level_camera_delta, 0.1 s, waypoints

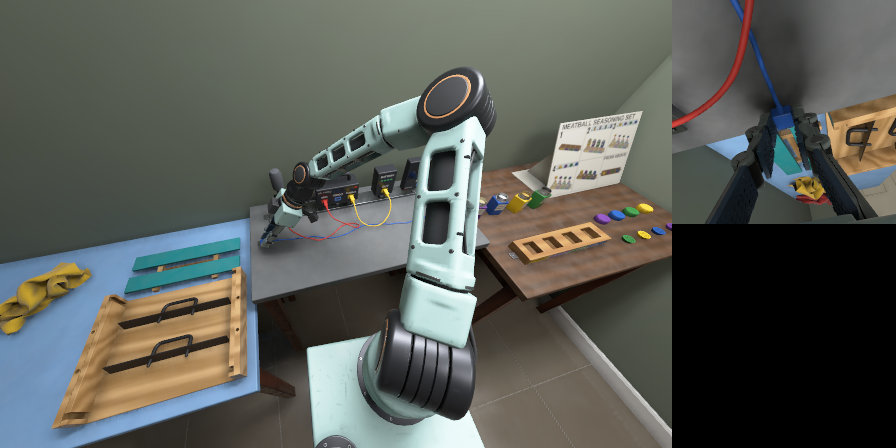R -228 597 433, -57 81 -13, 22 0 -98, 20. Camera 639, 0 77 64, 100 0 0

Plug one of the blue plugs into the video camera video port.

R551466488501522497480
